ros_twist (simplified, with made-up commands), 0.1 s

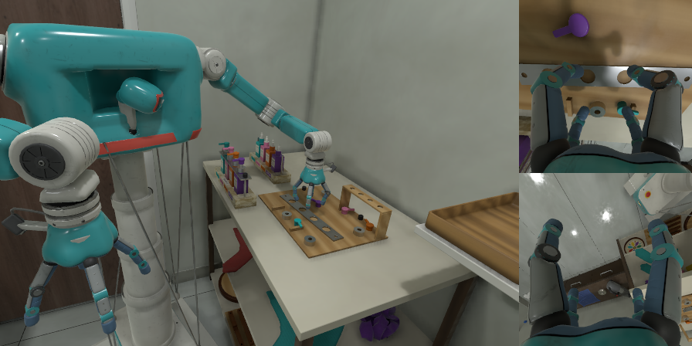R 485 -202 214, 0 0 -100, 0 100 0, 126, tips 0 -73 123, 72 0 123, 0 72 123, -72 0 123. L 338 490 70, 0 0 -100, 84 54 -1, 75, tips 0 45 123, 45 0 123, 0 -44 123, -44 0 123. Base. Camera 867 -232 542, -68 62 -40, 66 75 4

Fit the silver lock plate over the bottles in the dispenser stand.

right_twist: {linear: {x: 0.000, y: 0.000, z: 0.000}, angular: {x: 0.00, y: 0.00, z: 0.00}}
right_gripper: {position: 0.126}
right_thumb: {thumb_x: 0.000, thumb_y: 0.000, thumb_z: 0.000}
right_index: {index_x: 0.000, index_y: 0.000, index_z: 0.000}
right_middle: {middle_x: 0.000, middle_y: 0.000, middle_z: 0.000}
right_ring: {ring_x: 0.000, ring_y: 0.000, ring_z: 0.000}
left_twist: {linear: {x: 0.005, y: 0.000, z: -0.031}, angular: {x: 0.00, y: 0.03, z: -0.06}}
left_gripper: {position: 0.076}
left_thumb: {thumb_x: 0.000, thumb_y: 0.000, thumb_z: 0.000}
left_index: {index_x: 0.000, index_y: 0.000, index_z: 0.000}
left_middle: {middle_x: 0.000, middle_y: 0.000, middle_z: 0.000}
left_ring: {ring_x: 0.000, ring_y: 0.000, ring_z: 0.000}
cmd_vel: {linear: {x: 0.000, y: 0.000}, angular: {z: 0.00}}
